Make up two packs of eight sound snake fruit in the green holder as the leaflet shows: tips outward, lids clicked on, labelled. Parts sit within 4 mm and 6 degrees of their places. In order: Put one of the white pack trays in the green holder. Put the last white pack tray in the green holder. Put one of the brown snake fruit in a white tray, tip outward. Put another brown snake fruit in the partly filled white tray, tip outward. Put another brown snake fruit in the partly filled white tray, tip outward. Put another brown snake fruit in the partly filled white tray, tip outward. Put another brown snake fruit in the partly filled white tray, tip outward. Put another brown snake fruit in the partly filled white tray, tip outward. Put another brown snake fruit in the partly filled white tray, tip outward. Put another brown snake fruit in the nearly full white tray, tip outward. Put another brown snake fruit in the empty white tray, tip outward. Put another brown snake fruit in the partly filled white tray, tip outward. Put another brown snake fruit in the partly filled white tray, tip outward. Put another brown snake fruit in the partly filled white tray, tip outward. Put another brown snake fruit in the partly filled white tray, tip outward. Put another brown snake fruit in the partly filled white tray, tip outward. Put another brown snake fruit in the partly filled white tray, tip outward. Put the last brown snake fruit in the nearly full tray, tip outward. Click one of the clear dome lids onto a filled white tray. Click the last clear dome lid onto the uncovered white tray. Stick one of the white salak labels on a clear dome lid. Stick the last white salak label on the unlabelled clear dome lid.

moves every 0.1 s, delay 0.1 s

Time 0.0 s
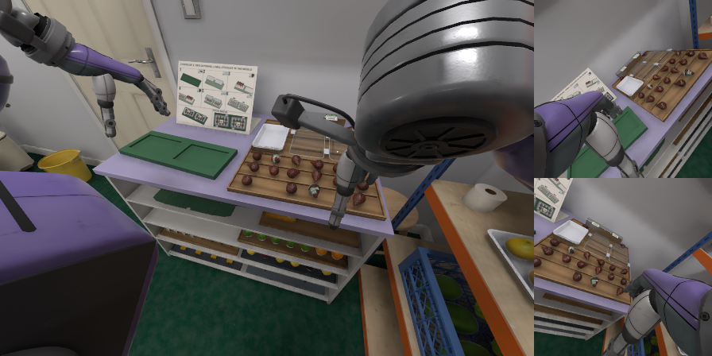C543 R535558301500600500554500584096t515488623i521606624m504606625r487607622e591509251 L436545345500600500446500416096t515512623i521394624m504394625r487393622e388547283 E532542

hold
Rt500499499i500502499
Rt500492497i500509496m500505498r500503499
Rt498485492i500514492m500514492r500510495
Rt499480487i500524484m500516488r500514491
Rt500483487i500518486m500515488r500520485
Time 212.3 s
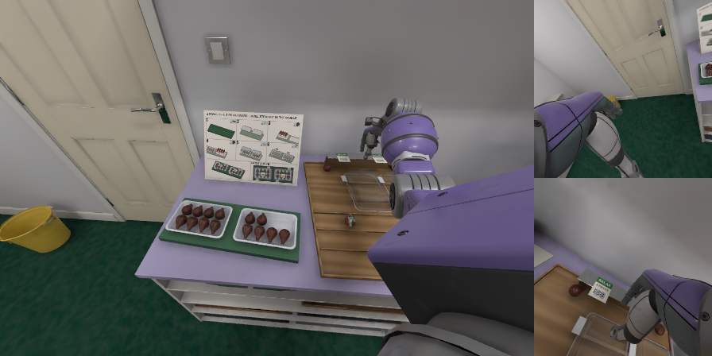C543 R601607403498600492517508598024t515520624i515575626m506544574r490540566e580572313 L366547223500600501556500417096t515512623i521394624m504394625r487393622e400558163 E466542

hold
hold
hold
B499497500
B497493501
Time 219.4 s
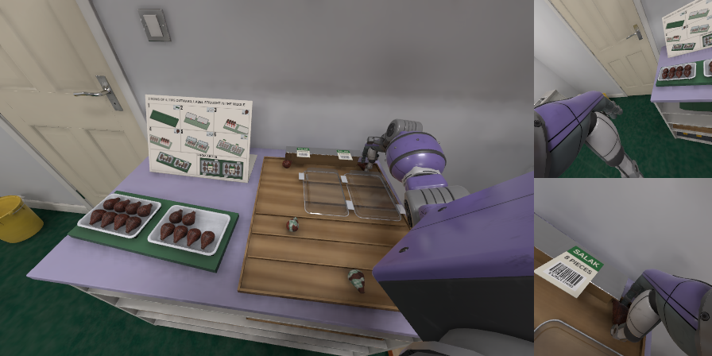C543 R604620398499600493514507599021t515522625i515572626m506544574r490540566e585575306 L369545217500600501556501417096t515512623i521394624m504394625r487393622e401559161 E466542

R500499500t501512497i501489497
R500494500m500500497r500500497
R500487500t501512498i501488498m500500497r500500497
R500478500m500500497
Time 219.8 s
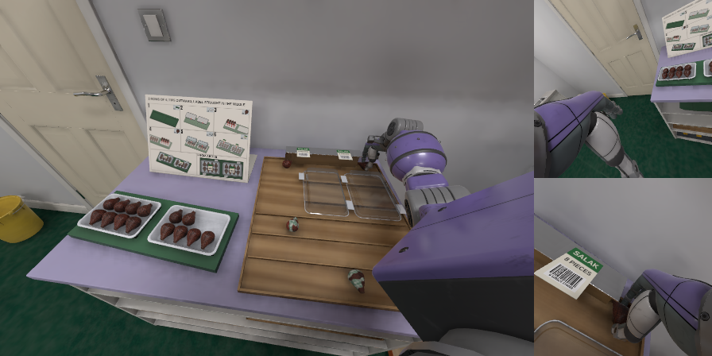C543 R604617398499600493514507599018t515524624i515570625m506544570r490540562e586575306 L369545217500600501556501417096t515512623i521394624m504394625r487393622e401559161 E466542

R500471500i501489498m500500497r500500497
R501464500m500500497r500501497
R500460499
R496461497499501500500m500500497r500501498
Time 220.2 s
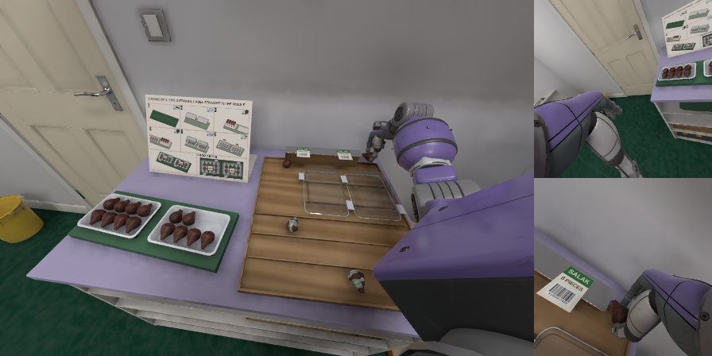C543 R604603398499600494514507599018t515524624i515570626m506544567r490541558e588571307 L369545217500600501556501417096t515512623i521394624m504394625r487393622e401559161 E466542

R489466494499502500500
R475479486500505500500m500500497r500501498
R462493479500508500500
R456502475499509500500 L500500500
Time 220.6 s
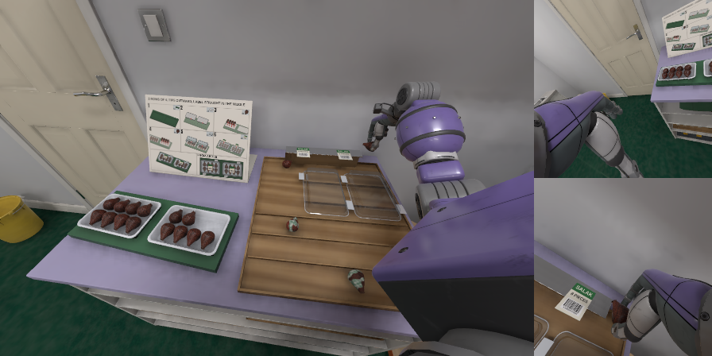C543 R595593393499600494521506598018t515524624i515570626m506544563r490542556e588574304 L369545217500600501556501417096t515512623i521394624m504394625r487393622e401559161 E466542

R455504474499509501500m500501499r500501499
R456507474499509501500
R459509476499509500500
R468508482499507500500
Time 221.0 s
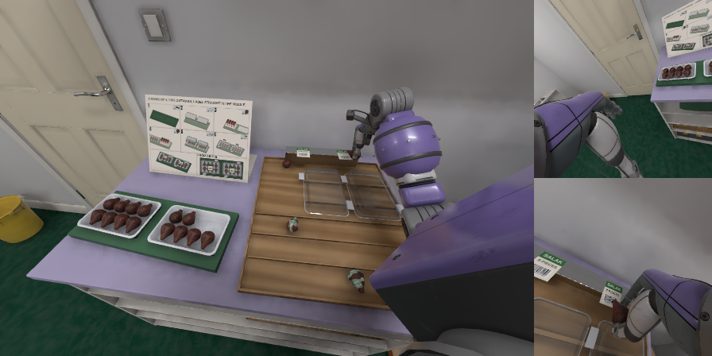C543 R576596382498600494534507594018t515524624i515570626m506545562r490543555e583584299 L369545217500600501556501417096t515512623i521394624m504394625r487393622e401558161 E466542

R478507488500504501500
R489504494500502501500
R496501498499501500500
R499500500
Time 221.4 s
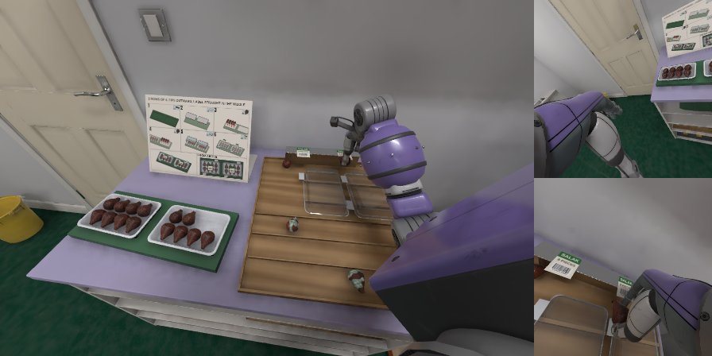C543 R570597379497600494538507592018t515524624i515570626m506545562r490543555e581587298 L369545217500600501556501417096t515512623i521394624m504394625r487393622e401558161 E466542

hold
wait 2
B501501500
B502505499
B504511498
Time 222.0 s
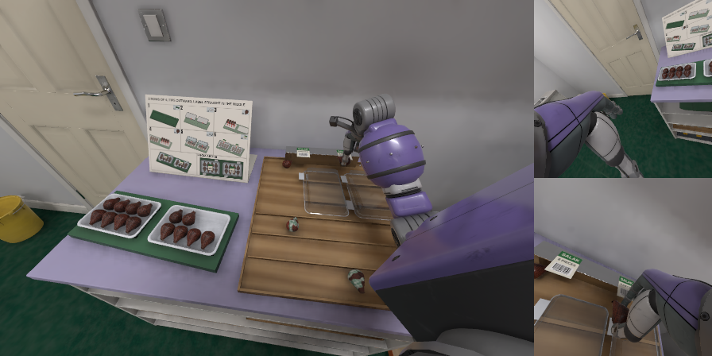C543 R570598379497600493538507592018t515524624i515570626m506545562r490543555e580587298 L369545217500600501556501417096t515512623i521394624m504394625r487393622e401558161 E466542

B506517498
B508522497
B510525496
B512530496
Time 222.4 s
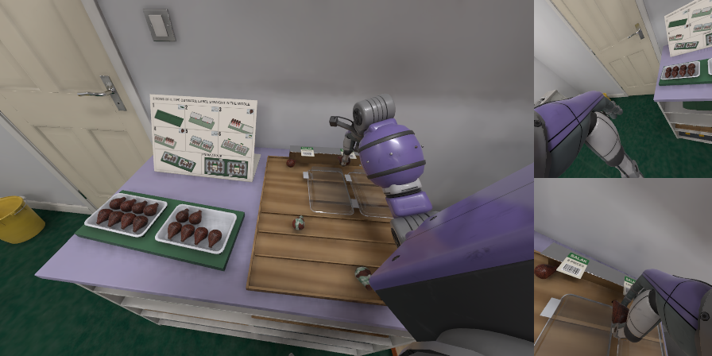C543 R570598379497600493538507592018t515524624i515570626m506545562r490543555e579587298 L369545217500600501556501417096t515512623i521394624m504394625r487393622e400559161 E466542

B513533496
B514535495
B515537494
B515536495
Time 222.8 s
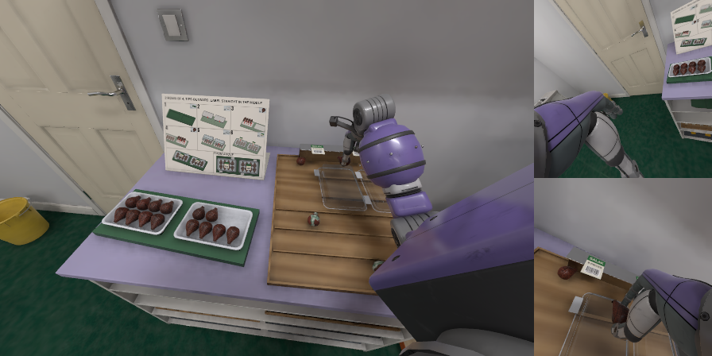C543 R570597379497600493538507592018t515524624i515570626m506545562r490543555e579587298 L370545217500600501556501417096t515512623i521394624m504394625r487393622e399558161 E466542

B515537495
B514535495
B513534495
B511530496
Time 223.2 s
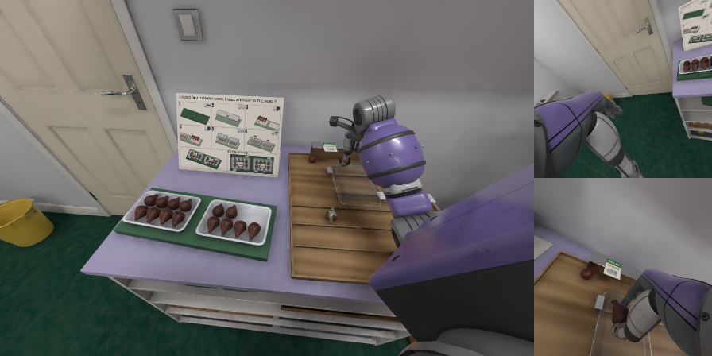C543 R570597379497600493538507592018t515524624i515570626m506545562r490543555e579587298 L370545217500600501556501417096t515512623i521394624m504394625r487393622e400558161 E466542

B510527496
B509522497
B508518497
B505513498
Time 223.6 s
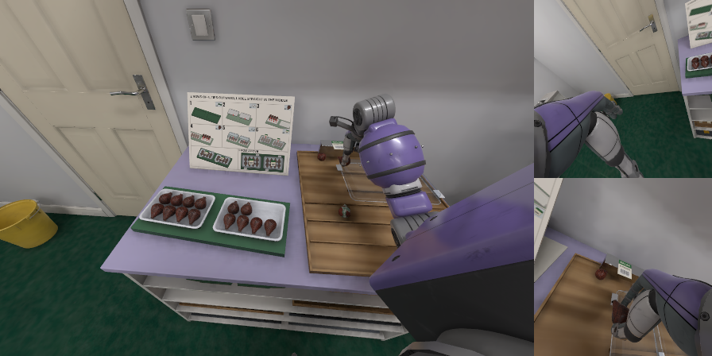C543 R570597379497600493538507592018t515524624i515570626m506545562r490543555e580587298 L370545217500600501556501417096t515512623i521394624m504394625r487393622e401558162 E466542

B503507499
hold
hold
hold
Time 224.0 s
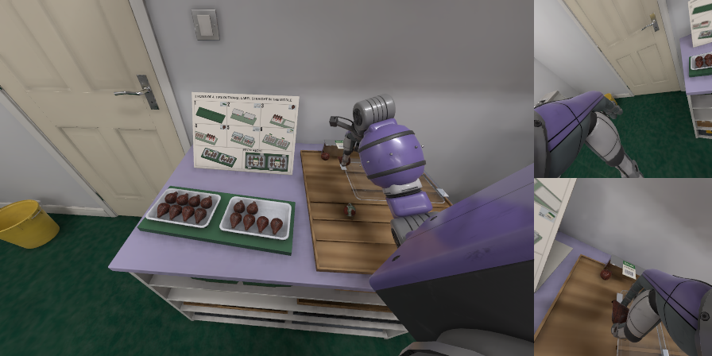C543 R570597379497600493538507592018t515524624i515570626m506545562r490543555e581587298 L369545217500600501556501417096t515512623i521394624m504394625r487393622e402558162 E466542

hold
hold
Re507496499
Re521487498
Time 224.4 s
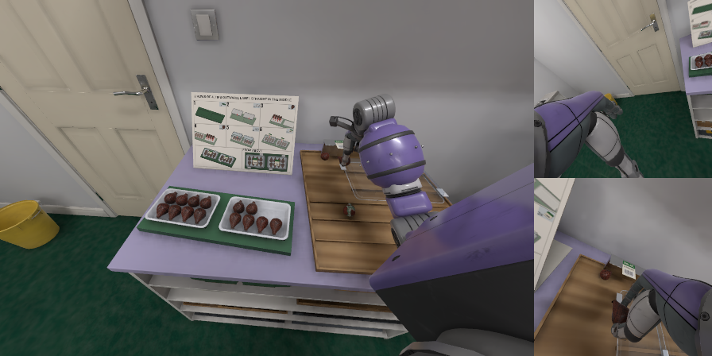C543 R570598379497600493538507592018t515524624i515570626m506545562r490543555e582586298 L369545217500600501556501417096t515512623i521394624m504394625r487393622e402558161 E466542

Re531478497
Re533473497
Re531470498
Re529466499
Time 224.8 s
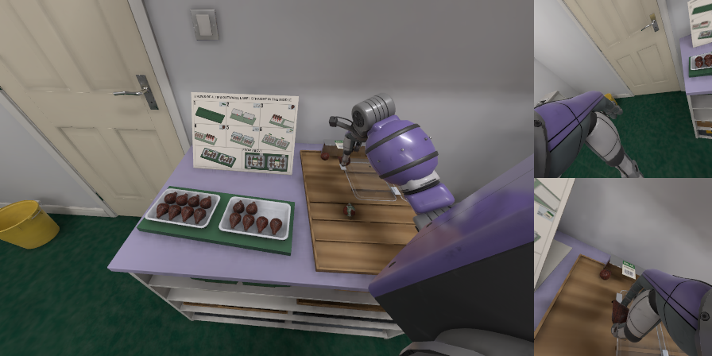C543 R570598379498600493538507592018t515524624i515570626m506545562r490543555e595575297 L369545217500600501556501417096t515512623i521394624m504394625r487393622e401559161 E466542

Re526464500
Re523461501
Re519461501
Re515460502
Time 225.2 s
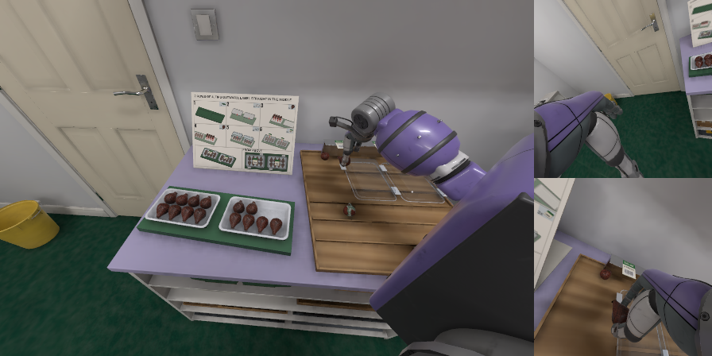C543 R570598379498600493538507592018t515524624i515570626m506545562r490543555e605559297 L370545217500600501556501417096t515512623i521394624m504394625r487393622e401558161 E466542

Re512458503
Re508463503
Re504471503
Re502479502
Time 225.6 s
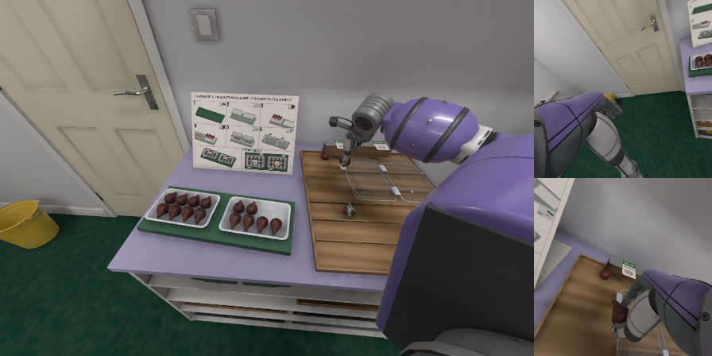C543 R570597379498600493538507592018t515524624i515570626m506545562r490543555e608544298 L370545217500600501556501417096t515512623i521394624m504394625r487393622e401558161 E466542

Re501482503
hold
Re501493502
hold
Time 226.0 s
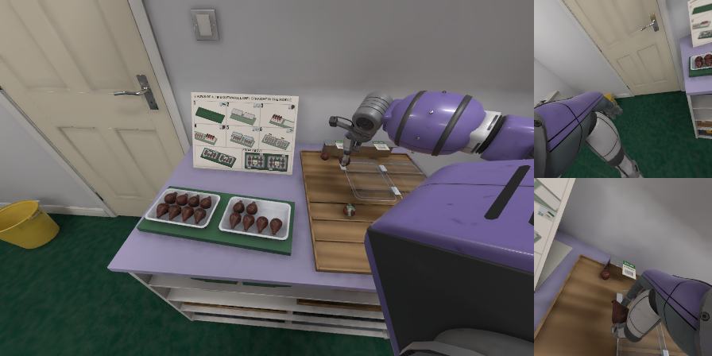C543 R570598379497600493538507592018t515524624i515570626m506545562r490543555e608538299 L369545217500600501556501417096t515512623i521394624m504394625r487393622e401558161 E466542

hold
hold
hold
R489500493500502500500
R476499486500505500500
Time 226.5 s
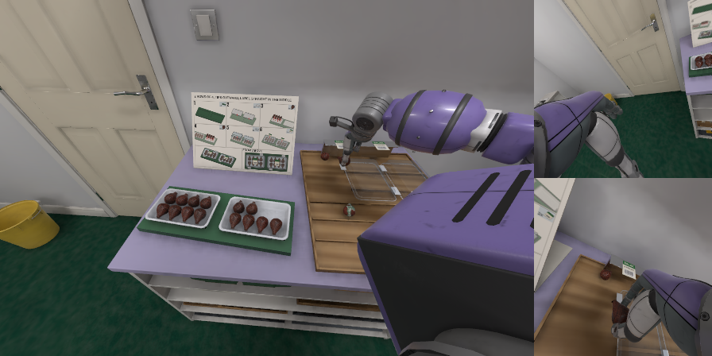C543 R570598379497600493538507592018t515524624i515570626m506545562r490543555e608538300 L369545217500600501556501417096t515512623i521394624m504394625r487393622e401559162 E466542

R465499480500507500500
R458499476500509500500e484479520
R454500474500510500500e478477524
R454501474499510500500e471478527
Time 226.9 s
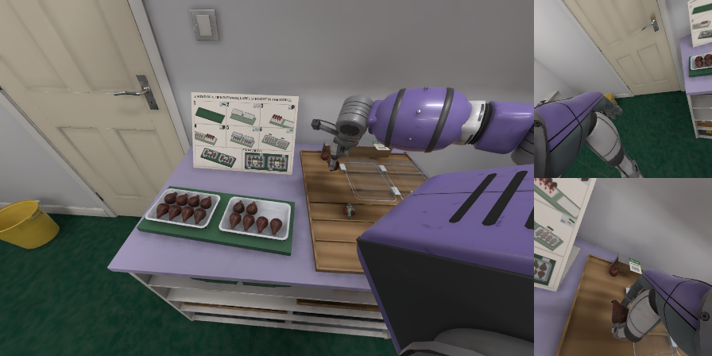C543 R554597370497600494548506587018t515524624i515570626m506545562r490543555e602529307 L370545217500600500556500417096t515512623i521394624m504394625r487393622e401558161 E466542

R454502474499509500500e464476528
R454504473499509500500e458476528
R453504473500510500500e454481527
R453505473500510500500
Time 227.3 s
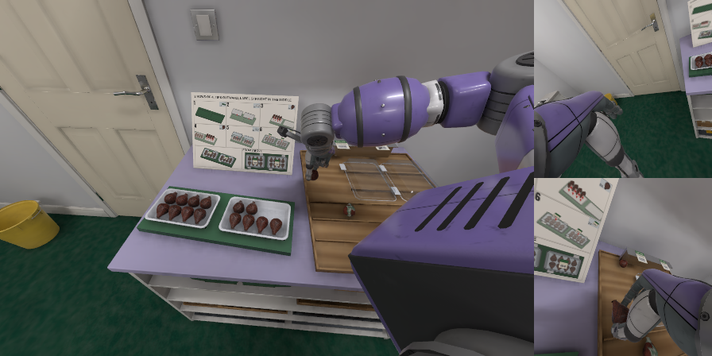C543 R535599359496600495560507580018t515524624i515570626m506545562r490543555e585520319 L369545217500600500556501417096t515512623i521394624m504394625r487393622e401559161 E466542

R453506473499510501500
R455507474499510501500
R455507475500509500500
R457508476500509500500
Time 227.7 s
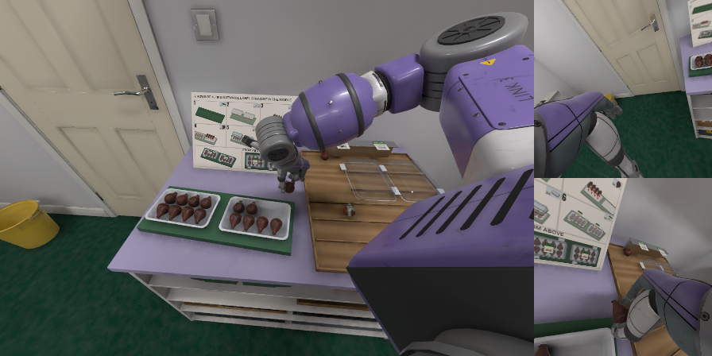C543 R515601347495600495571507570018t515524624i515570626m506545562r490543555e562517327 L369545217500600500556501417096t515512623i521394624m504394625r487393622e401558161 E466542

R466507481499507500500
R477505486499505500500
R489502493
hold
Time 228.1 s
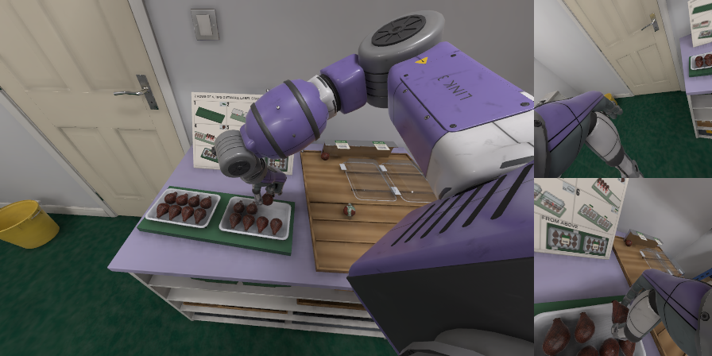C543 R502604340495600496577506563018t515524624i515570626m506545562r490543555e548517329 L370545217500600500556501417096t515512623i521394624m504394625r487393622e402558161 E466542

R500500500500500501500
hold
hold
hold
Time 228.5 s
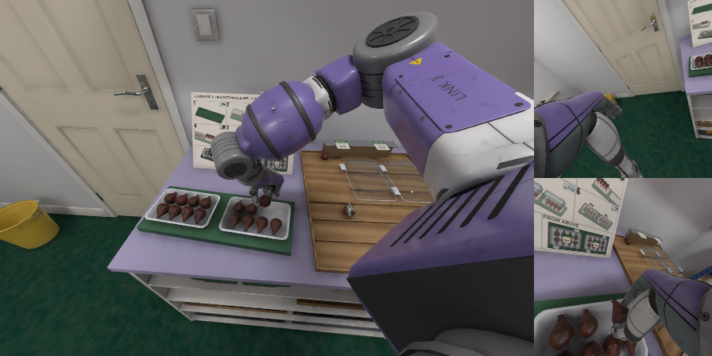C543 R501604340495600496577507563018t515524624i515570626m506545562r490543555e549518329 L369545217500600501556501417096t515512623i521394624m504394625r487393622e401558161 E466542

hold
hold
R501499501
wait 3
R500509500501504500500
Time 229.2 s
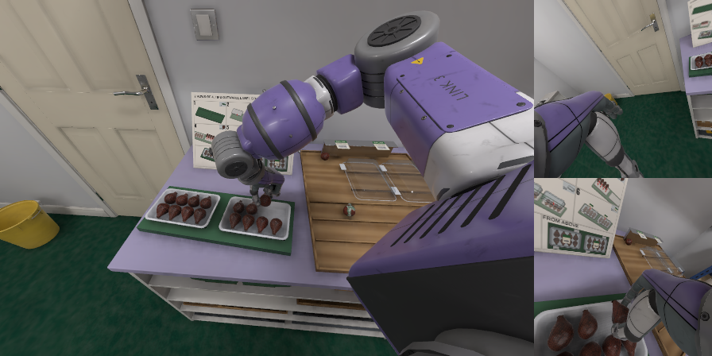C543 R502604340495600496577507563018t515524624i515570626m506545562r490543555e549517329 L369545217500600501556501417096t515512623i521394624m504394625r487393622e401559161 E466542

R500518501502508500500e491515503
R500523501502510499500
R499522501502509500500
R499518500501505500500
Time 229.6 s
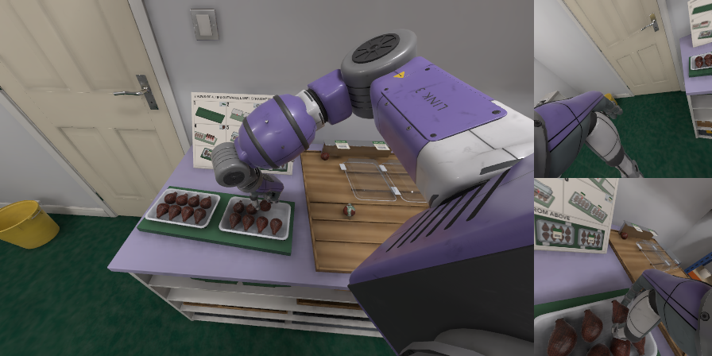C543 R502612341495600499585505553018t515524624i515570626m506545562r490543555e545523330 L369545217500600501556501417096t515512623i521394624m504394625r487393622e401559161 E466542

R500513500500502500500
R500511500
R500510500
hold
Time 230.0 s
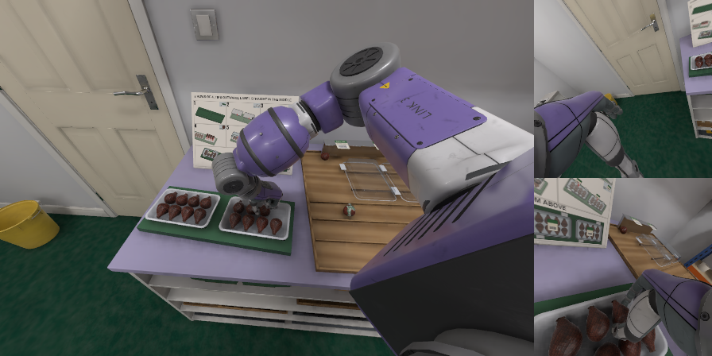C543 R501617341495600499586505551018t515524624i515570626m506545562r490543555e543526330 L369545217500600501556501417096t515512623i521394624m504394625r487393622e401559161 E466542

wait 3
R500501500t501506499i501494499
Rt500501500i500499500
Rt500499500i500501500
Rt500498500i500502500
Rt500498500i500502500
Rt500497500i500502500
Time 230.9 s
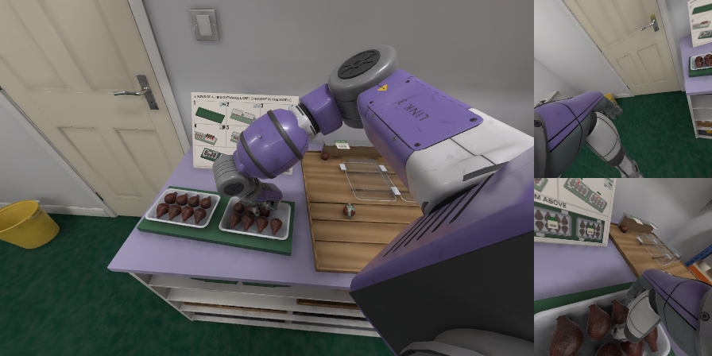C543 R501618341495600499586505551023t515521625i515573626m506545562r490543555e543527330 L369545217500600501556501417096t515512623i521394624m504394625r487393622e401559161 E466542

Rt500497500i500503500
Rt500498500i500502500m500500502r500499502
Rm500499506r500499505
Rm500498507r500497506
R501497500m500499507r500498506
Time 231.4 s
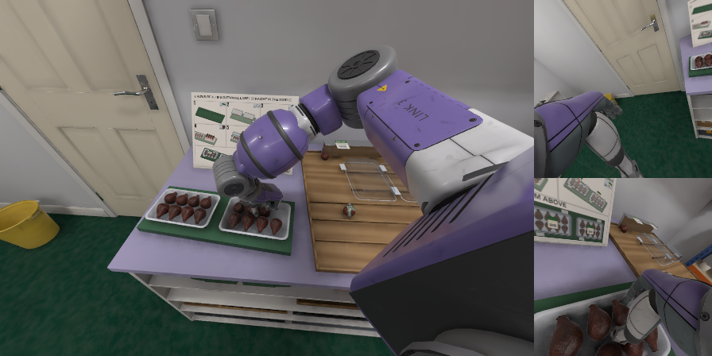C543 R501618341495600499586505551025t515519625i515575626m506544568r490541560e543527330 L369545217500600501556501417096t515512623i521394624m504394625r487393622e401559161 E466542

R501491500m500500506r500499505
R500483501r500500504
R500476501
R504472500499498499500m500500501
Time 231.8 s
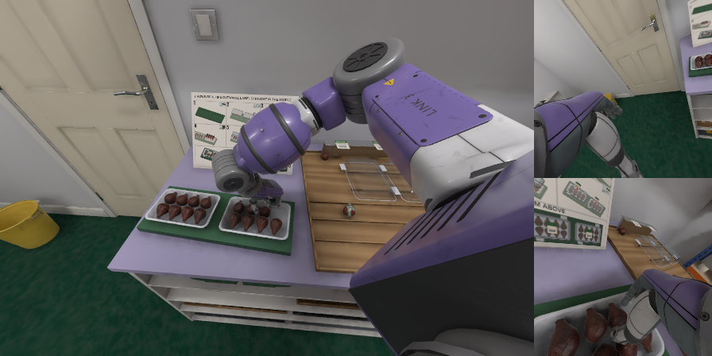C543 R502611341495600499586505551025t515519625i515575626m506543573r490540565e545523330 L369545217500600501556501417096t515512623i521394624m504394625r487393622e401559161 E466542

R511473500498494498500m500500501r500500501
R518480501497489497500
R526490502495485496500
R530497503494483494500e531498496
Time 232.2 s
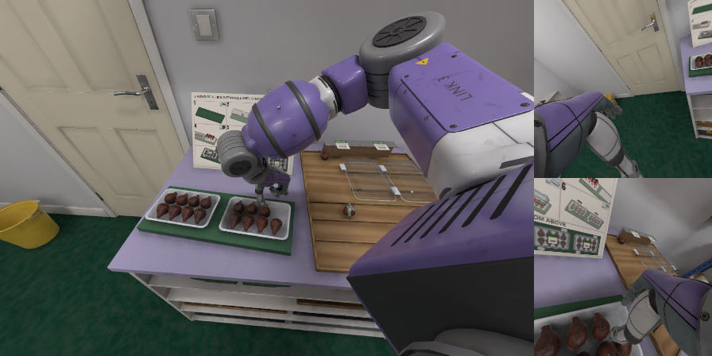C543 R509603341499600494577505563025t515519625i515575626m506543574r490540566e554517328 L369545217500600501556501417096t515512623i521394624m504394625r487393622e402559162 E466542

R530499504494483494500e532500495
R530499505495483494500e530501494
R530499506495482493500
R530500507496482493500
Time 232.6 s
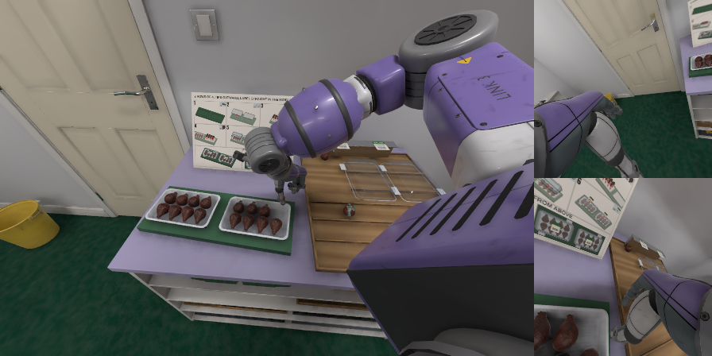C543 R522603343511599487559504581025t515519625i515575626m506543574r490540566e567518326 L369546217500600501556501417096t515512623i521394624m504394625r487393622e402559162 E466542

R530501508496482492500
R528500510497483493500
R527500511497483492500
R526501513498483492500
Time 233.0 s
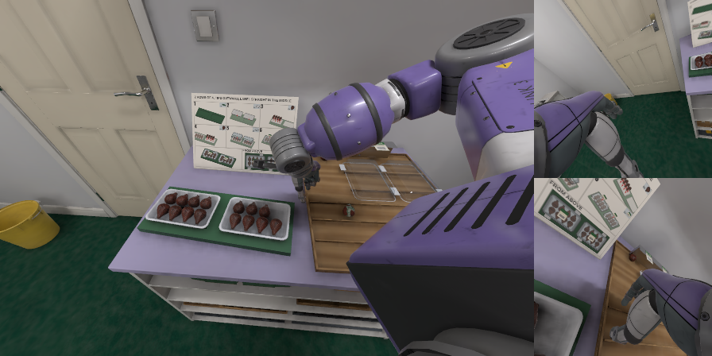C543 R535603347525596486537504593025t515519625i515575626m506543574r490540566e579518322 L369546217500600501556501417096t515512623i521394624m504394625r487393622e402559162 E466542

R526501516499482492500
R525501518499482492500
R523501519499482492500
R520502521500482492500e519510489
